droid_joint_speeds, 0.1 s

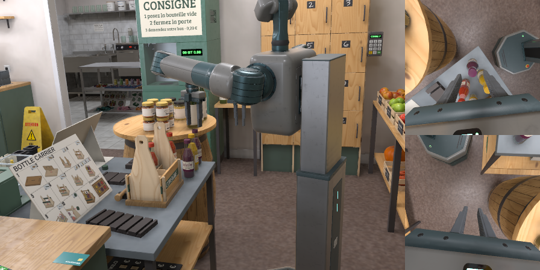R joints 106 75 -123 111 -93 72 -66, 491 -491 154, 0 0 -100, 98 20 0, 30. L joints 99 -8 -106 74 -77 76 -21, 582 -174 221, 0 0 -100, -98 18 0, 66. Torso joints 745. Base. Camera -540 1442 724, 53 -80 -28, -84 -54 -5

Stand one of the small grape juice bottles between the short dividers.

[0.00, 0.00, 0.00, 0.00, 0.00, 0.00, 0.00, 0.77, -0.17, -0.02, -0.11, -0.05, -0.12, -0.12, 0.00, 0.49, 0.000, 0.000, 0.000, 0.00]
